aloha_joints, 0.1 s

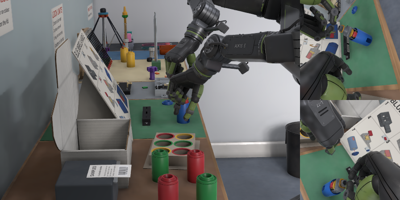R joints 103 18 -100 112 -115 63 -109, 431 63 116, -1 1 -100, 84 54 0, 0, tips 17 38 106, 19 56 107, 6 43 74, -10 40 66, -21 39 59. L joints 99 67 -107 127 67 -43 -2, 439 194 69, 32 15 -93, -42 91 0, 26, tips 15 -18 124, 16 -75 126, 6 -43 74, -10 -41 66, -21 -39 59. Torso joints 274. Base. Camera 504 1505 486, 2 -96 -28, -100 -1 -2
[1.720, 1.168, -1.870, 2.216, 1.175, -0.743, -0.040, 0.27, 0.015, -0.018, 0.124, 0.016, -0.075, 0.126, 0.006, -0.043, 0.074, -0.010, -0.041, 0.066, -0.021, -0.039, 0.059, 1.800, 0.315, -1.743, 1.950, -2.015, 1.105, -1.907, 0.00, 0.017, 0.038, 0.106, 0.019, 0.056, 0.107, 0.006, 0.043, 0.074, -0.010, 0.040, 0.066, -0.021, 0.039, 0.059, 0.274, 0.000, 0.000, 0.000]

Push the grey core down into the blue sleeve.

[1.720, 1.168, -1.870, 2.216, 1.175, -0.742, -0.040, 0.27, 0.015, -0.019, 0.124, 0.016, -0.076, 0.126, 0.006, -0.043, 0.074, -0.010, -0.041, 0.066, -0.021, -0.039, 0.060, 1.776, 0.308, -1.759, 1.949, -2.050, 1.098, -1.890, 0.00, 0.018, 0.038, 0.106, 0.019, 0.056, 0.107, 0.006, 0.043, 0.074, -0.010, 0.040, 0.066, -0.021, 0.039, 0.060, 0.274, 0.000, 0.000, 0.000]
